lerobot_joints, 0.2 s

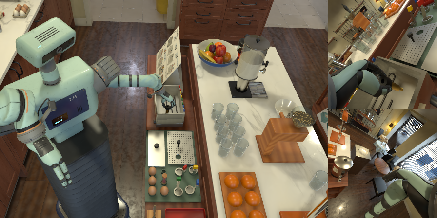R joints 130 70 -82 93 -113 110 -163, 430 -182 736, 0 0 -100, 100 0 0, 81, tips 13 -10 103, 18 89 104, 3 90 105. L joints -40 12 50 104 71 -64 -8, 56 591 129, 0 0 -100, -84 -55 0, 20, tips 13 -24 105, 18 -57 105, 3 -56 105. Torso joints 440. Base. Camera 880 -260 1420, -47 47 -74, 66 75 5
{"right_j1.pos": 130.3, "right_j2.pos": 70.1, "right_j3.pos": -82.4, "right_j4.pos": 93.4, "right_j5.pos": -113.3, "right_j6.pos": 109.6, "right_j7.pos": -163.2, "right_grip.pos": 100, "right_thumb_x.pos": 12.6, "right_thumb_y.pos": -10.3, "right_thumb_z.pos": 103.3, "right_index_x.pos": 17.8, "right_index_y.pos": 89.0, "right_index_z.pos": 104.3, "right_middle_x.pos": 3.4, "right_middle_y.pos": 89.6, "right_middle_z.pos": 105.3, "left_j1.pos": -40.5, "left_j2.pos": 12.3, "left_j3.pos": 50.4, "left_j4.pos": 104.4, "left_j5.pos": 71.1, "left_j6.pos": -63.8, "left_j7.pos": -8.3, "left_grip.pos": 25, "left_thumb_x.pos": 12.9, "left_thumb_y.pos": -23.7, "left_thumb_z.pos": 104.6, "left_index_x.pos": 17.6, "left_index_y.pos": -56.9, "left_index_z.pos": 105.2, "left_middle_x.pos": 3.2, "left_middle_y.pos": -56.4, "left_middle_z.pos": 104.5, "t1.pos": 440.1, "forward.pos": 0.0, "left.pos": 0.0, "turn_left.pos": 0.0}

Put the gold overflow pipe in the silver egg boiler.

{"right_j1.pos": 130.4, "right_j2.pos": 70.1, "right_j3.pos": -82.4, "right_j4.pos": 93.3, "right_j5.pos": -113.3, "right_j6.pos": 109.6, "right_j7.pos": -163.2, "right_grip.pos": 100, "right_thumb_x.pos": 12.6, "right_thumb_y.pos": -10.3, "right_thumb_z.pos": 103.3, "right_index_x.pos": 17.8, "right_index_y.pos": 89.0, "right_index_z.pos": 104.3, "right_middle_x.pos": 3.4, "right_middle_y.pos": 89.6, "right_middle_z.pos": 105.3, "left_j1.pos": -41.1, "left_j2.pos": 12.3, "left_j3.pos": 49.0, "left_j4.pos": 104.2, "left_j5.pos": 70.5, "left_j6.pos": -62.0, "left_j7.pos": -8.4, "left_grip.pos": 7, "left_thumb_x.pos": 13.8, "left_thumb_y.pos": -35.7, "left_thumb_z.pos": 100.9, "left_index_x.pos": 17.1, "left_index_y.pos": -49.1, "left_index_z.pos": 103.1, "left_middle_x.pos": 3.4, "left_middle_y.pos": -52.4, "left_middle_z.pos": 103.0, "t1.pos": 439.8, "forward.pos": 0.1, "left.pos": 0.0, "turn_left.pos": 0.0}
